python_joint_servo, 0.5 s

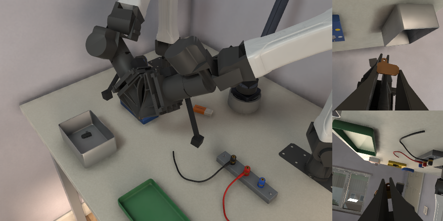R joints 23 -1 121 23 40 -71, 366 -57 120, 6 86 -51, -91 -16 -37, 7. L joints 44 0 118 6 73 -36, 360 -31 140, 36 -77 -53, 92 18 36, 29. Camera 676 431 643, -47 -58 -66, -77 63 0
right.servo_j([0.400, -0.018, 2.109, 0.401, 0.692, -1.240])
right.gripper.move(0.007)
left.servo_j([0.777, -0.006, 2.068, 0.101, 1.270, -0.634])
left.gripper.move(0.029)

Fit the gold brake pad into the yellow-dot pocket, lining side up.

right.gripper.move(0.020)
left.gripper.move(0.028)
